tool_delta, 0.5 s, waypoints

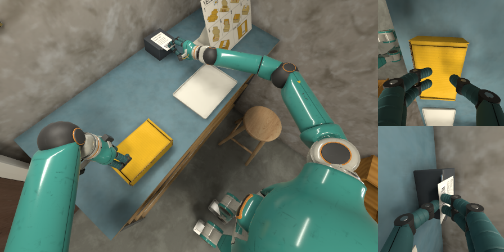R -16 622 720, -72 37 59, -28 -93 24, 0, tips 0 -10 146, 12 7 148, -12 7 148. L -165 561 153, 17 97 16, -75 2 66, 30, tips 0 24 145, 12 -23 147, -12 -23 146. Base. Camera 1552, 10 90 42, 99 -11 0

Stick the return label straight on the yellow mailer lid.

R500500501500500500500t500513493i500489494m500491494 L500500500500500500499t500500500i500500500m500500501 B500500500
